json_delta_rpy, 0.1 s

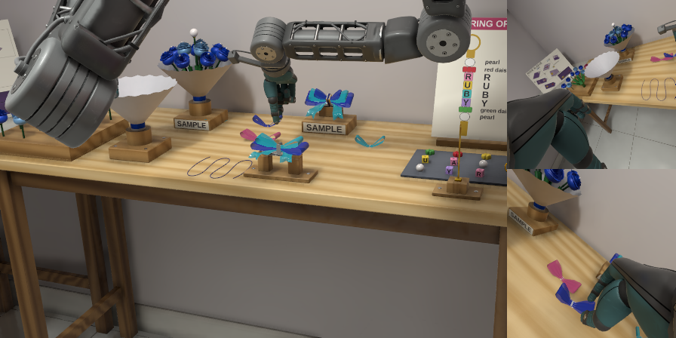R 461 -311 888, 1 -1 -100, 47 -88 1, 7, tips 15 31 125, 15 62 125, 6 44 67, -10 41 59. L 440 160 1065, 0 -1 -100, -91 42 0, 96, tips 15 12 123, 21 -106 124, 4 -106 125, -13 -107 122. Base. Camera -611 885 1348, 65 -67 -34, -73 -68 -6

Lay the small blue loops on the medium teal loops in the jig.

{"right": {"position": {"x": -2.2, "y": 3.7, "z": 5.2}, "rotation": {"roll": -0.1, "pitch": 0.0, "yaw": 6.6}, "grip": 0.00}}
